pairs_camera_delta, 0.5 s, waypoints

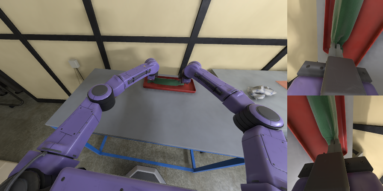R 297 -115 753, 8 16 98, 13 -98 15, 3. L 65 -140 777, 8 17 98, -13 98 -16, 4. Base. Head 8 48. Camera 529, 0 -67 -74

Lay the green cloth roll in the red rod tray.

R: position x=+0 y=+5 z=+6 rotation rx=+0.4 ry=+0.1 rz=-0.1 grip=-3 | L: position x=+0 y=+5 z=+5 rotation rx=+0.4 ry=+0.0 rz=+0.0 grip=-1 | base forward=+0 left=+0 turn_left=+0.0 | head pan=+0.0 tilt=-0.1
